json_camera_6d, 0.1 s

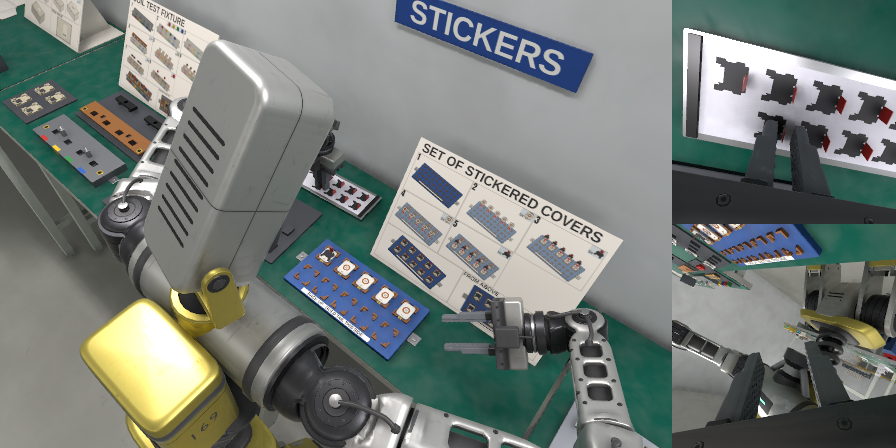R 199 189 815, -92 9 39, 8 100 -4, 39. L -36 -107 1237, 0 65 76, 80 46 -39, 14. Base. Camera 899, 0 -65 -76
{"right": {"position": [0.199, 0.189, 0.815], "rotation": [0.394, 0.009, 0.919, 0.077, 0.996, -0.043], "gripper": 0.039}, "left": {"position": [-0.036, -0.107, 1.237], "rotation": [0.602, -0.607, 0.518, 0.798, 0.455, -0.394], "gripper": 0.014}, "base": [0.000, 0.000, 0.000]}

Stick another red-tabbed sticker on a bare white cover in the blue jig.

{"right": {"position": [0.199, 0.189, 0.815], "rotation": [0.394, 0.009, 0.919, 0.077, 0.996, -0.043], "gripper": 0.039}, "left": {"position": [-0.037, -0.107, 1.237], "rotation": [0.602, -0.612, 0.513, 0.798, 0.459, -0.390], "gripper": 0.000}, "base": [0.000, 0.000, 0.000]}
